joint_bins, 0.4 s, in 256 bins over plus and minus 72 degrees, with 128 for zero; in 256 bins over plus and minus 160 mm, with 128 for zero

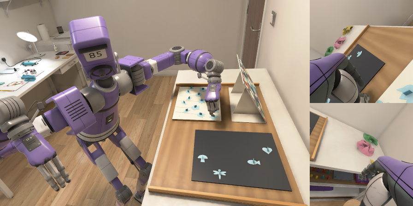R joints -32 77 113 132 101 -98 31, 316 -367 1117, 0 0 -100, 100 0 0, 96, tips 15 -12 123, 21 106 124, 4 106 125, -13 107 122. L joints 123 86 -89 107 122 -60 -63, 462 317 959, 20 -4 -98, -30 95 -10, 8, tips 15 -31 124, 15 -63 125, 7 -43 74, -10 -40 66. Torso joints 365. Camera 849 -427 1587, -61 57 -55, 74 66 -13

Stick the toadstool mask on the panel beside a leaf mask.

127 127 127 129 127 129 128 255 128 128 128 128 128 128 128 128 128 128 128 128 130 121 126 145 88 143 206 20 128 128 128 128 128 128 128 128 128 128 128 128 131
